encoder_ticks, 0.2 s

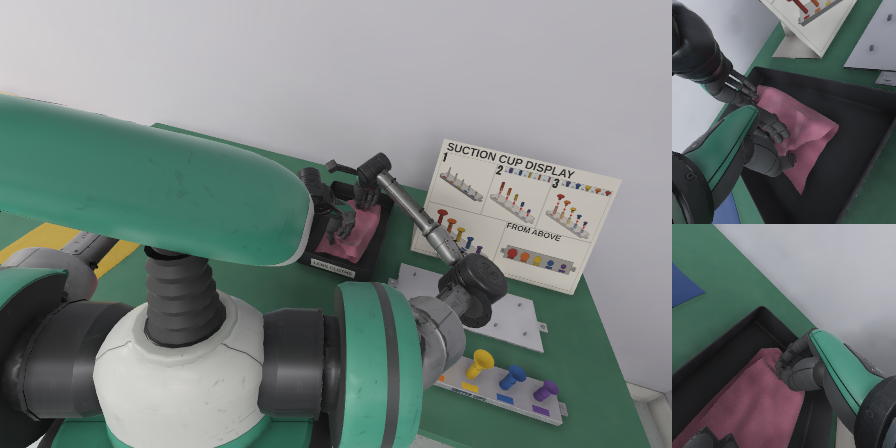R joints 77 52 -56 95 48 -77 46, 643 -274 28, 0 0 -100, 98 -18 0, 0, tips 15 44 123, 21 53 125, 4 49 125, -13 47 122, -28 49 109. L joints 100 1 -88 83 64 -63 40, 501 -207 25, -1 2 -100, -68 73 2, 25, tips 15 -27 125, 21 -67 125, 4 -67 125, -13 -68 122, -27 -69 109. Torso joints 162. Base. Camera -104 -114 619, 74 -10 -67, -3 -99 11
2923,2645,1406,3129,2597,1176,2576,0,15,44,123,21,53,125,4,49,125,-13,47,122,-28,49,109,3184,2059,1051,2994,2778,1327,2500,25,15,-27,125,21,-67,125,4,-67,125,-13,-68,122,-27,-69,109,162,0,0,2048

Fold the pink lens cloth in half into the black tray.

2923,2645,1406,3129,2598,1176,2576,0,17,56,118,20,45,122,4,46,123,-13,47,122,-28,50,109,3183,2058,1050,2992,2776,1329,2500,25,15,-27,125,21,-66,125,4,-67,125,-13,-68,122,-27,-69,109,162,0,0,2048
